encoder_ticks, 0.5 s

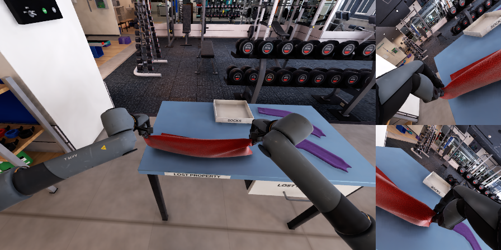R joints 18 45 -22 122 23 -77 40, 589 -219 952, 14 1 -99, 99 5 14, 0, tips 16 34 123, 24 49 125, 6 48 125, -13 48 120. L joints 24 68 -35 127 29 -69 64, 573 233 953, 15 0 -99, -99 -5 -15, 0, tips 15 -36 124, 24 -51 125, 6 -51 125, -13 -47 121. Torso joints 640. Base. Camera 136 9 1402, 75 8 -66, 10 -99 0
2254,2555,1801,3435,2315,1170,2508,0,16,34,123,24,49,125,6,48,125,-13,48,120,2320,2820,1646,3494,2376,1264,2775,0,15,-36,124,24,-51,125,6,-51,125,-13,-47,121,640,0,0,2048

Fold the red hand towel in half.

2255,2555,1802,3436,2317,1167,2508,0,21,70,106,22,27,113,6,37,119,-12,48,120,2325,2818,1645,3490,2384,1261,2771,0,21,-73,105,22,-27,113,6,-40,118,-13,-47,121,640,0,0,2048
